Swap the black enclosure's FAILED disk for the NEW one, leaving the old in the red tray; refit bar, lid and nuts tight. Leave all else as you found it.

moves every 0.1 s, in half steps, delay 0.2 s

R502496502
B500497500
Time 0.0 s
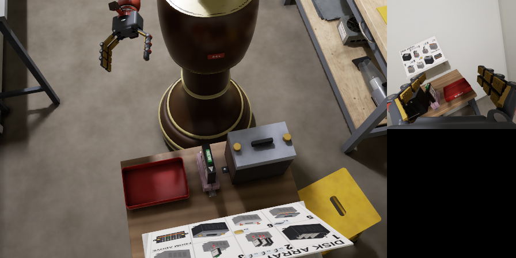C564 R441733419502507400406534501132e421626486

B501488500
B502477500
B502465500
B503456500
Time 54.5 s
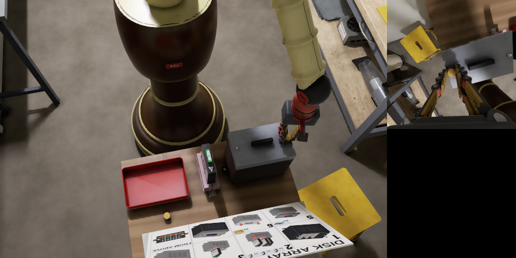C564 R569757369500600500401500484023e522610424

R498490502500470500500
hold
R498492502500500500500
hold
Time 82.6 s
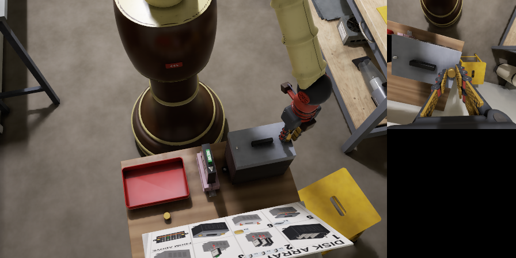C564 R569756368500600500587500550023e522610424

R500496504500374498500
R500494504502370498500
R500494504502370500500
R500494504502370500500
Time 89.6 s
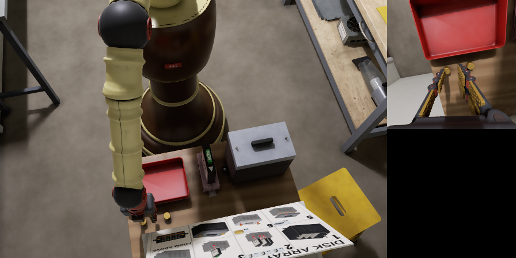C564 R458791316504600500600496502034e462641388

R581422547512542479500
R581422547512544479500
R583428549514544477500
R585430549517544476500
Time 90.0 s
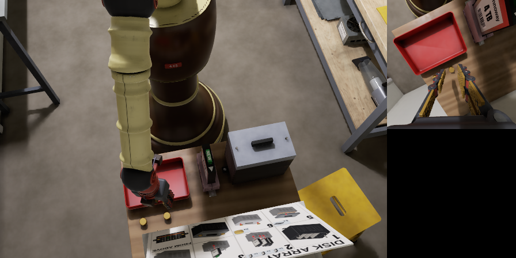C564 R472777324514599502596487477034e465630393

R589434550521544474500
R589436548523544474500
R591440550523542474500
R593442550525540476500
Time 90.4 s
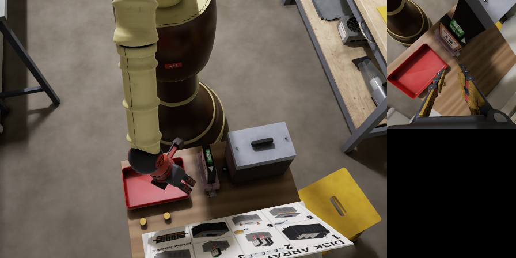C564 R491762335532594506579477444034e469617401

R595446550525538476500
R597452551527536477500
R599458551527534477500
R599462553528534479500
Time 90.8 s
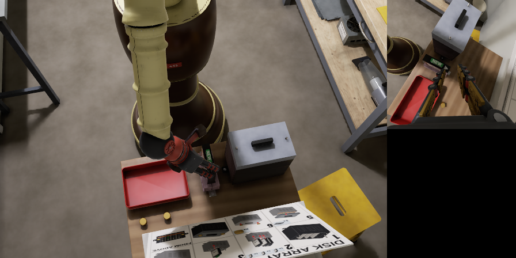C564 R510752345548587509557477421034e474610406

R601468553528532481500
R601476553528530483500
R595486550526526485500
R584494545524522486500
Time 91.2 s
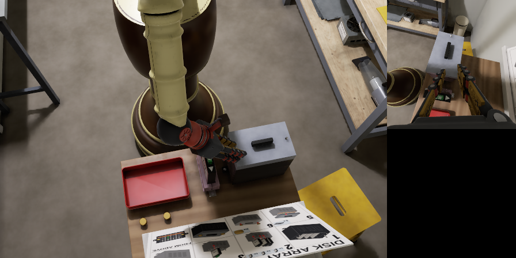C564 R530746355561578512535487407034e480607409

R563502535517516490500
R540506524511510493500
R517506514
hold
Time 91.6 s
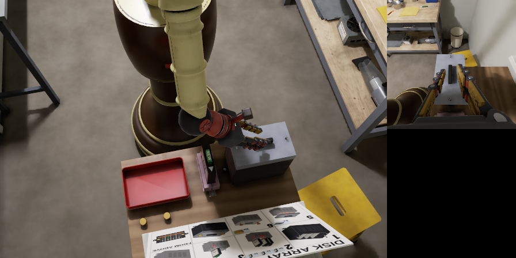C564 R545745363568572514521499402034e486609410

hold
hold
hold
hold
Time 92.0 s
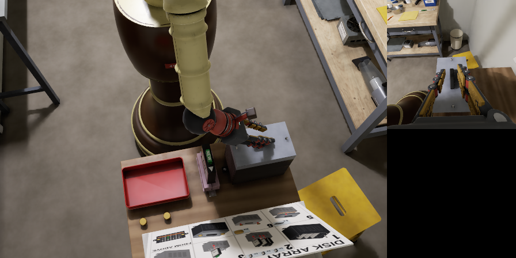C564 R547746364569571514520500402034e486609410

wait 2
R494514499500500500496
R494532499
R494542501
R496534500
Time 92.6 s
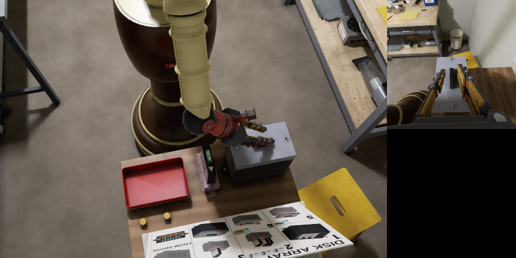C564 R546750364569571515521500402033e486612408

R498520504
R498504504
hold
R498496502500500500470
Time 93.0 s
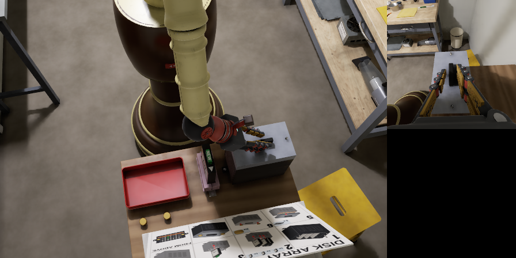C564 R546755363569571515521500402030e487615406

hold
hold
R498496502
hold
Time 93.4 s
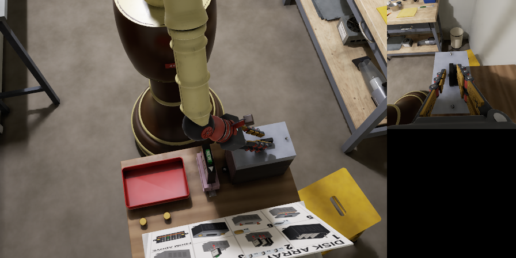C564 R546755363569571515521500402030e487616406

hold
hold
hold
hold
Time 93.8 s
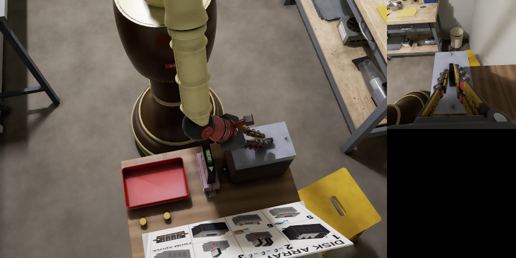C564 R546755364569571515521500402014e487615406

hold
hold
hold
hold
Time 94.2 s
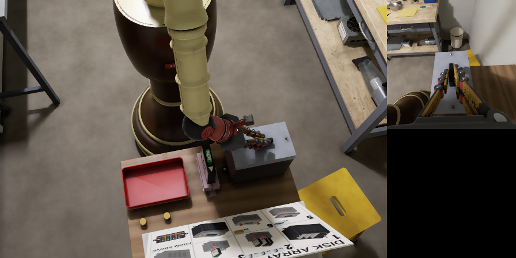C564 R546755363569571515521500402013e487615406

hold
R498474502
R498452502
R498434500
R497430506
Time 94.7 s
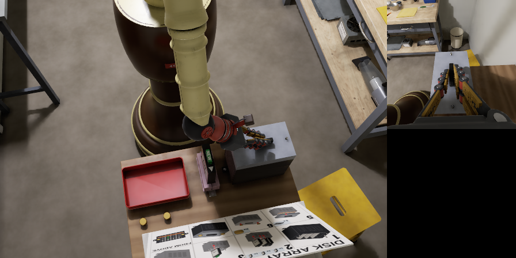C564 R546752363569571515520500402013e486612408

R501420512
R504414519
R508424517
R510446505
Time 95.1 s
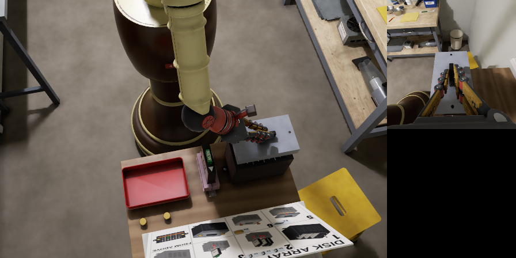C564 R546741364569571514520500402013e485605413

R505478472500500498500
R501506438
R495530417
R495540413500502500500
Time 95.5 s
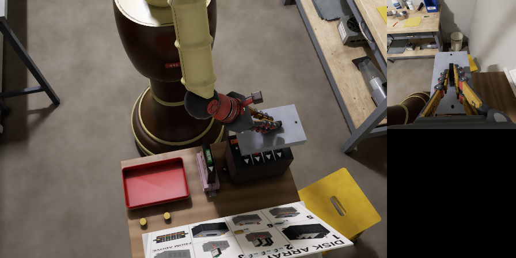C564 R549730363569571514520500402013e485601416

R497542415498504500500
R499542419
R500548422498506500500
R504556426
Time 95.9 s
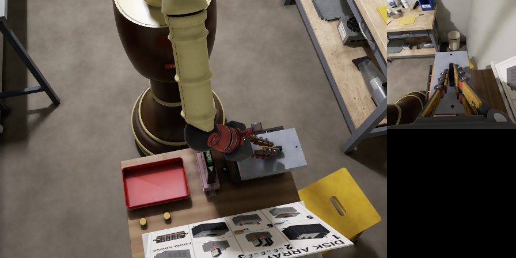C564 R548739345569571515520501402013e486613403

R509566437498506500500
R513578451
R517586474498506500500
R515592494498506500500
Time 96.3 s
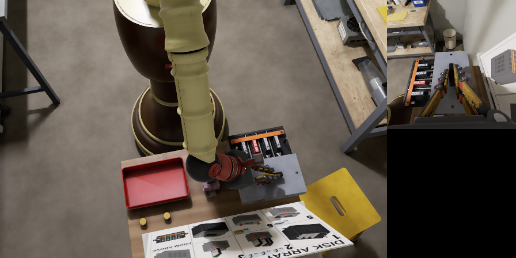C564 R550749332569571514518501402013e487625395

R511594507498506500500
R509596511498506500500
R507594511
R503592510498504500500
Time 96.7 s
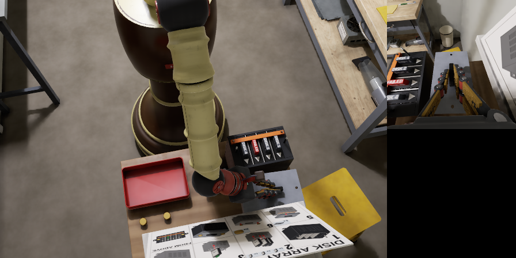C564 R553771329570571511515501401013e490643388

R499578508498504500500
R498562504
R498544504
R498532504
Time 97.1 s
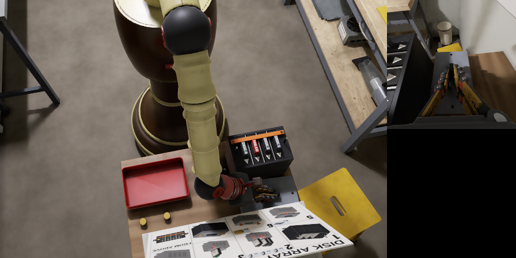C564 R554789329570571509512501401013e492656385

R498518502
R498504502
hold
hold
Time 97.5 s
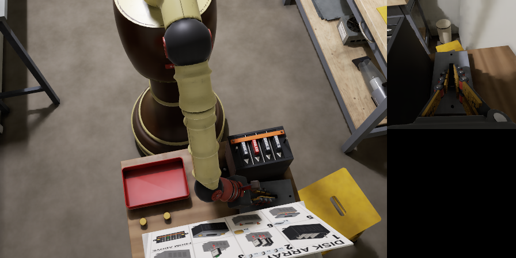C564 R554795330570571509512500401013e492661385

R498498504
R500496504500500500517
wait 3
R498496502
hold
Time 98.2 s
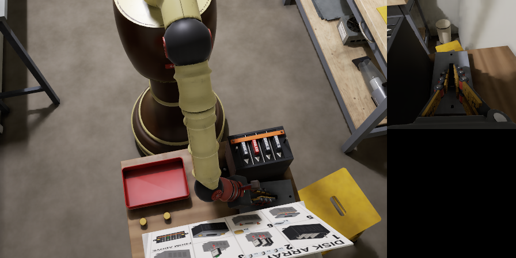C564 R554795330570571508512500401014e492661385

hold
hold
hold
hold
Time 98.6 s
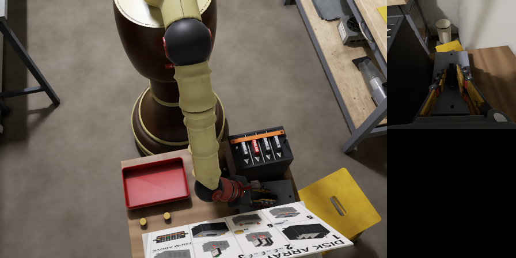C564 R554795330570571508512500401030e492661385

R498472502500500500492
R498446504494494501500
R497418506475474505500
R496408518455452511500
R497404524444436516500
R497410528442428520500
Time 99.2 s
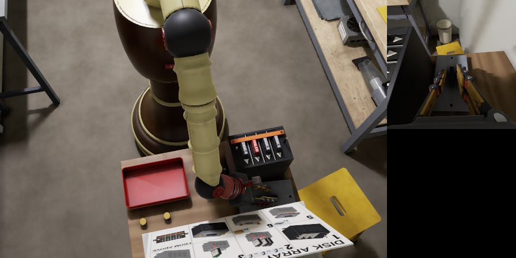C564 R554787330568572508518493402030e492652387

R496420534446424520500
R494426536449422523500
R494432540453420523500
R494436540455418523500
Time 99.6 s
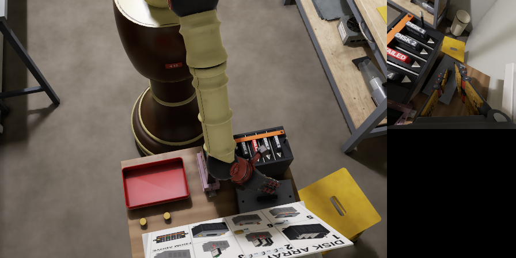C564 R554769335556583506561464429022e495631397

R493446544461416522500
R493452546463414522500
R491460547468412521500
R491466547470410521500
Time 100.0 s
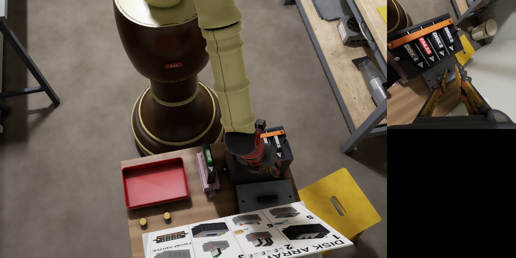C564 R553757343539592504591462485022e499617408

R491474549474410519500
R490478551478408518500
R490484553482408518500
R488490553484408518500
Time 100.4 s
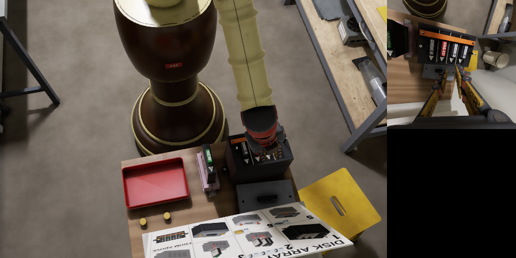C564 R551750353523597502582480554022e503607419

R488498553486408517500
R486506555490408515500
R484514555492414515500
R485518549495422513500
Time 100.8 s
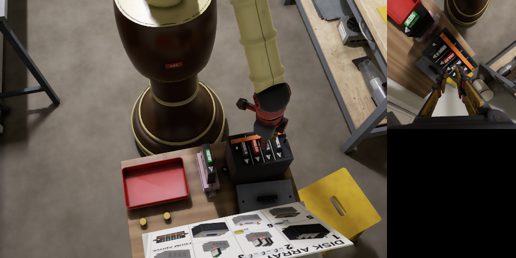C564 R550749362511599501541495591022e506604424

R488518535497440510500
R492516521499460506500
R495510510500480504500
hold
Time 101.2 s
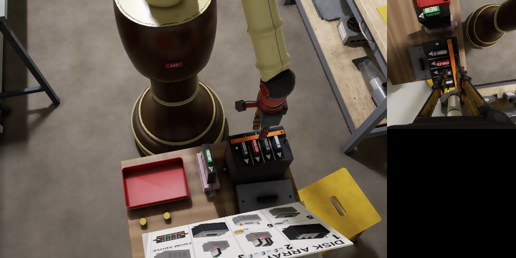C564 R547753371501600500488500599022e508604428

R498496502
hold
hold
hold
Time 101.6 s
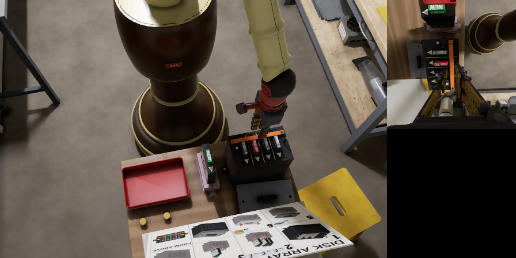C564 R547755372499600500479500598022e510604428

R500510502
R500524504
R500536504
R498534502
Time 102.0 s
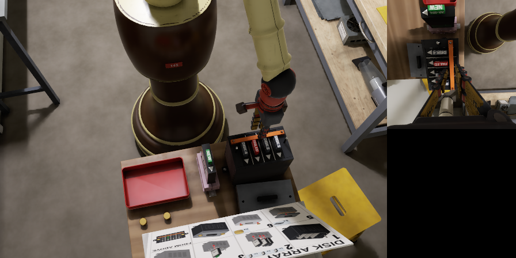C564 R547756372500600500480500598022e510606427

R498530502500500498500
R496526504
R498514504
hold
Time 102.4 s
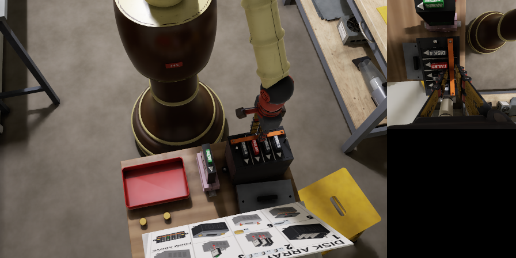C564 R548763372500600500480500598022e512610424

R498496502
R498496502500500500478
hold
hold
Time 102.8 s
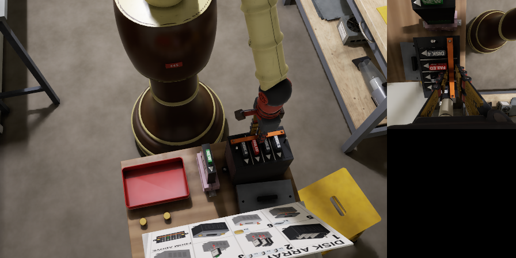C564 R547765373500600500480500598022e512611424

hold
hold
hold
hold
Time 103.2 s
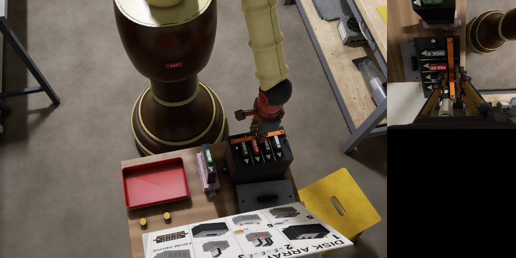C564 R548765373500600500480500598020e512611424

hold
hold
hold
hold
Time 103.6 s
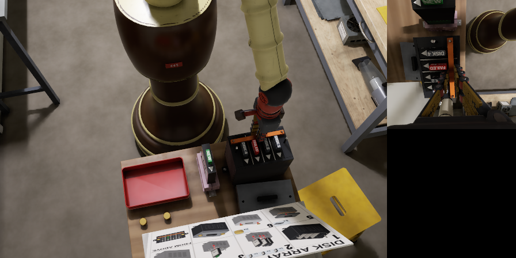C564 R547765373500600500480500598013e512611424

hold
R498480502
R498464502500502500500
R495452506500508500500
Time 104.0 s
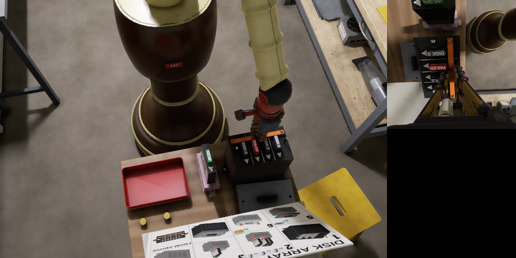C564 R547765373500600500480500598013e512610424

R489450511500516500500
R476442516500538500500
R461432512500560500500
R447432490500578500500
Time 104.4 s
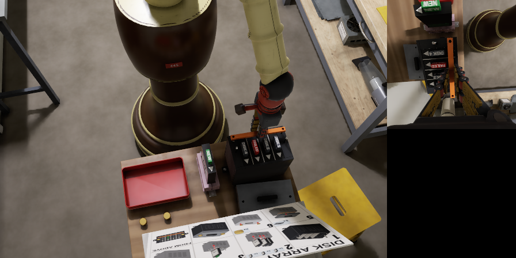C564 R547758374500600500485500599013e510605427

R440440463500586502500
R440458437502592502500
R443474428502592502500
R448488424500592502500
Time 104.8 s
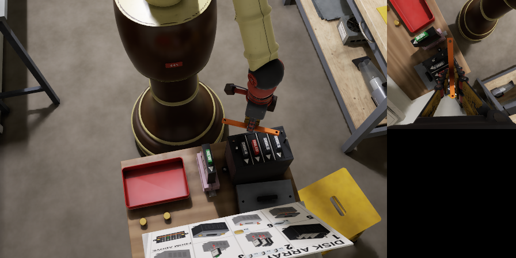C564 R538745372501600499533500594013e502597432

R450494426498592502500
R450502426498592502500
R450506424498592500500
R452518424498592500500
